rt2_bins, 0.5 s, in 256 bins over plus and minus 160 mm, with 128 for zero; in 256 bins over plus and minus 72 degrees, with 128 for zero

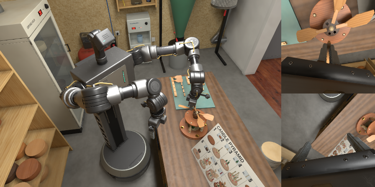R 520 -45 422, 0 0 -100, -26 97 0, 110. L 509 335 233, -5 -2 -100, 37 -93 0, 9. Base. Camera 867 -446 1219, -53 47 -71, 72 69 -8

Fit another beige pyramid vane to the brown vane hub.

0 128 128 128 128 128 128 0 136 133 118 129 128 125 255 128 128 128
